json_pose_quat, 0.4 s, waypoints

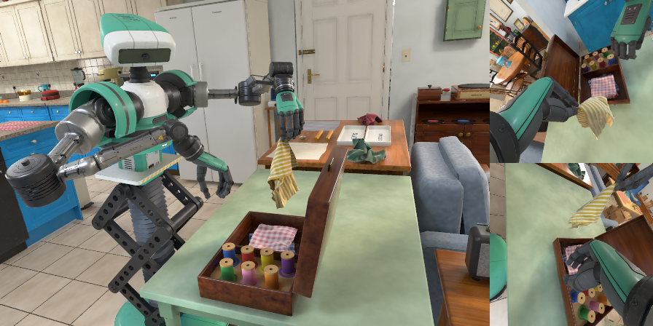R 373 -193 179, -6 -7 -100, 65 76 -9, 20, tips 15 30 124, 21 65 125, 4 64 125, -13 65 121, -28 67 110. L 537 6 294, -1 -1 -100, -43 90 -1, 0, tips 13 -39 125, 22 -50 126, 4 -49 126, -13 -47 122, -28 -49 109. Base. Camera 810 -987 564, -37 87 -32, 93 36 -9
{"right": {"position": [0.373, -0.193, 0.179], "rotation": [0.013, -0.346, -0.937, 0.043], "gripper": 0.020, "thumb": [0.015, 0.030, 0.124], "index": [0.021, 0.065, 0.125], "middle": [0.004, 0.064, 0.125], "ring": [-0.013, 0.065, 0.121], "little": [-0.028, 0.067, 0.110]}, "left": {"position": [0.537, 0.006, 0.294], "rotation": [0.004, 0.219, -0.976, 0.003], "gripper": 0.000, "thumb": [0.013, -0.039, 0.125], "index": [0.022, -0.050, 0.126], "middle": [0.004, -0.049, 0.126], "ring": [-0.013, -0.047, 0.122], "little": [-0.028, -0.049, 0.109]}, "base": [0.000, 0.000, 0.000]}

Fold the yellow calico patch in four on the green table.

{"right": {"little": [-0.027, 0.067, 0.110]}, "left": {"thumb": [0.016, -0.054, 0.121], "index": [0.020, -0.043, 0.123], "middle": [0.004, -0.044, 0.124]}}
